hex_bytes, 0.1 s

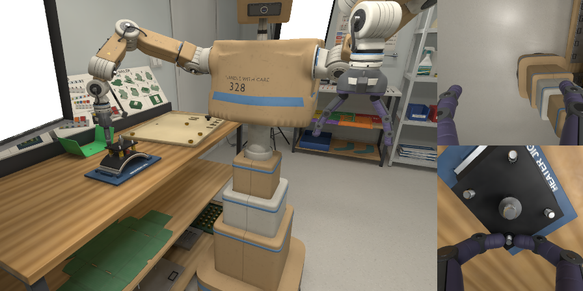R -443 380 929, 0 100 0, 42 0 -91, 9, tips 0 -14 130, 0 12 130. L 299 200 539, 0 100 0, -90 0 44, 126, tips 0 75 146, 0 -74 147. Base. Camera 485, -1 38 93, 100 2 0

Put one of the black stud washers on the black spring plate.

800800800800800800FFF800800800800800800800800800800800800000800800800800800800800800800
